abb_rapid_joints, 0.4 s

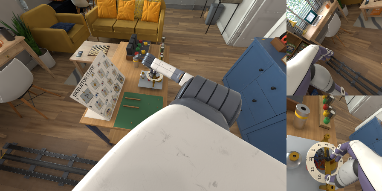R joints -2 51 2 92 14 -90 88, 424 -607 126, 1 0 -100, 2 -100 0, 43, tips 15 18 125, 24 75 126, 6 76 125, -10 41 66, -21 39 59. L joints 95 43 -68 113 68 -97 64, 539 151 493, 0 0 -100, -100 0 0, 96, tips 15 12 123, 21 -106 124, 4 -106 125, -13 -107 122, -28 -104 102. Torso joints 837. Base. Head -52 55. Camera 95 -57 738, 36 -45 -82, -78 -62 0
T_ROB_R: MoveAbsJ [-1.5,50.7,2.4,92.4,13.6,-90.5,88.3], vmax, fine, tool0;
T_ROB_R: g_MoveTo 42.6;
T_ROB_R: Set_thumb [15.4,17.7,124.8];
T_ROB_R: Set_index [24.2,75.0,125.6];
T_ROB_R: Set_middle [6.3,75.7,125.2];
T_ROB_R: Set_ring [-9.6,40.5,66.2];
T_ROB_R: Set_little [-21.2,38.9,59.4];
T_ROB_L: MoveAbsJ [94.6,43.0,-68.1,112.8,68.1,-97.4,63.8], vmax, fine, tool0;
T_ROB_L: g_MoveTo 96.0;
T_ROB_L: Set_thumb [15.1,12.0,123.1];
T_ROB_L: Set_index [21.1,-105.6,124.2];
T_ROB_L: Set_middle [4.0,-106.2,125.3];
T_ROB_L: Set_ring [-12.5,-106.9,121.5];
T_ROB_L: Set_little [-28.1,-104.4,102.2];
Set_torso [837.3];
Set_base [0.0,0.0,0.0];
Set_head [-51.6,54.9];

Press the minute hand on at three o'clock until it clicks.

T_ROB_R: MoveAbsJ [-2.0,50.7,2.7,92.8,13.7,-90.6,88.4], vmax, fine, tool0;
T_ROB_R: g_MoveTo 42.7;
T_ROB_R: Set_thumb [15.5,17.8,124.8];
T_ROB_R: Set_index [24.2,75.2,125.6];
T_ROB_R: Set_middle [6.3,76.0,125.6];
T_ROB_R: Set_ring [-9.7,40.6,66.2];
T_ROB_R: Set_little [-21.0,38.9,59.4];
T_ROB_L: MoveAbsJ [94.6,43.0,-68.1,112.8,68.1,-97.5,63.9], vmax, fine, tool0;
